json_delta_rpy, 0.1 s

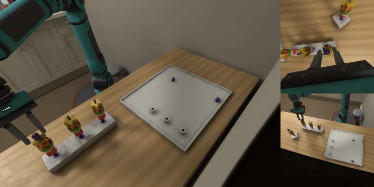R 591 -424 175, 33 7 -94, 19 -98 0, 35. Camera 974 -306 540, -58 42 -70, 63 77 -6

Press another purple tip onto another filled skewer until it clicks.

{"arm": {"position": {"x": -0.2, "y": 0.9, "z": 8.9}}}
